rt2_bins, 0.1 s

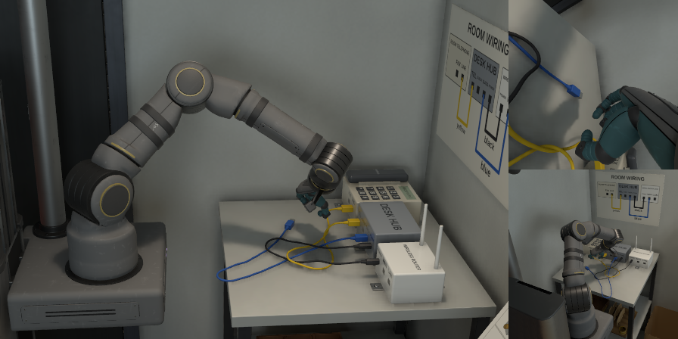R 507 160 52, 35 24 -91, -52 85 2, 12, tips 14 22 90, 14 57 92, 5 36 62. Base. Camera 220 -1265 767, 9 92 -39, 100 -9 2

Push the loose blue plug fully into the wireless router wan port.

0 120 131 127 127 127 148 217 128 128 128 128 128 128 128 128 128 128 128 128
